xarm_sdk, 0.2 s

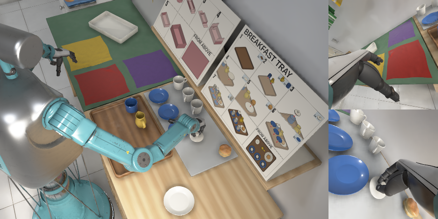R 534 -479 43, 0 0 -100, 100 -9 0, 7, tips 16 35 124, 21 54 125, 3 59 125. L 413 219 201, 0 0 -100, -100 0 0, 96, tips 15 12 123, 21 -106 124, 4 -106 125. Base. Camera -337 -915 1392, 52 37 -77, 57 -82 -1
right.set_servo_cartesian([533.8, -479.3, 42.9, -180.0, -0.2, 85.0])
right.set_gripper_position(63)
right.move_thumb(15.9, 34.5, 124.0)
right.move_index(21.4, 54.2, 125.0)
right.move_middle(3.4, 59.2, 125.3)
left.set_servo_cartesian([413.2, 218.6, 201.1, 180.0, 0.0, -90.0])
left.set_gripper_position(850)
left.move_thumb(15.1, 12.0, 123.1)
left.move_index(21.2, -105.7, 124.2)
left.move_middle(4.1, -106.2, 125.3)
base.move(0.0, 0.0, 0.0)

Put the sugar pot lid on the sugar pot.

right.set_servo_cartesian([533.9, -475.0, 55.9, -180.0, 0.0, 84.9])
right.set_gripper_position(0)
right.move_thumb(16.1, 43.9, 121.0)
right.move_index(21.1, 49.8, 123.1)
right.move_middle(3.8, 54.5, 123.5)
left.set_servo_cartesian([413.1, 218.6, 201.2, 180.0, 0.0, -90.0])
base.move(-0.1, 0.0, 0.0)
